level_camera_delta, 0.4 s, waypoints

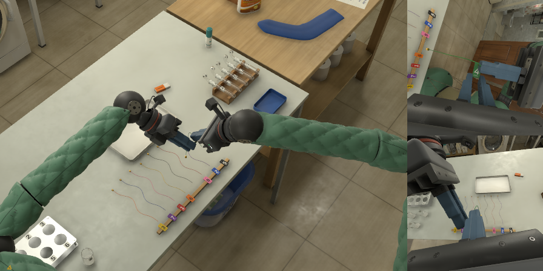R 20 1231 921, -61 71 36, 47 -4 88, 0. L 1 1244 896, 78 60 -16, 54 -78 -32, 14. Camera 1559, 3 80 60, 100 -3 0

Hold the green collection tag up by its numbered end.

R500500500500500500515 L500500500500500500486
